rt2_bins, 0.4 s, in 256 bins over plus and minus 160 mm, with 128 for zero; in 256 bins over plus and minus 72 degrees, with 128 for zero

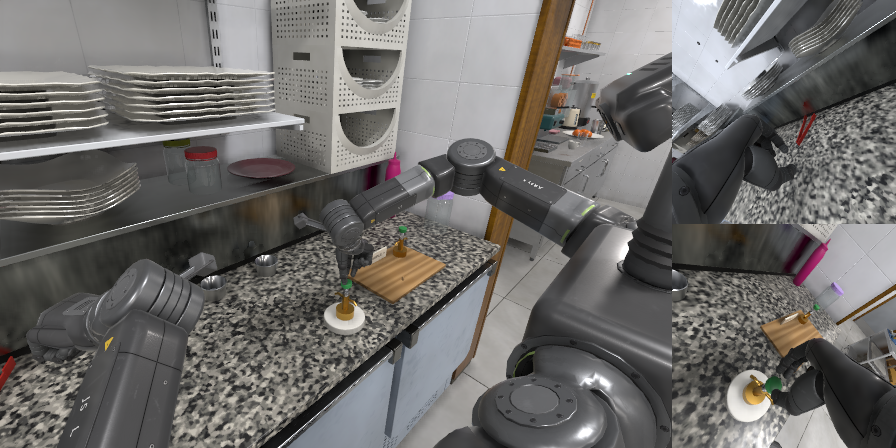R 513 -78 980, 1 0 -100, 40 -92 0, 23, tips 15 28 125, 23 66 126, 6 66 126, -10 40 67, -21 39 60. L 499 452 1097, 31 15 -94, -85 -39 -34, 9, tips 15 -29 124, 15 -64 125, 6 -44 74, -10 -40 66, -21 -39 60. Base. Camera 26 468 1471, 63 -64 -43, -70 -71 4

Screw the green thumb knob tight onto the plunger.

0 128 128 127 128 128 209 194 128 128 128 128 128 128 128 128 128 128 128 128 128 128 128 128 128 128 128 128 128 229 128 128 128 128 128 128 128 128 128 128 128 128 128 128 128 128 128 128
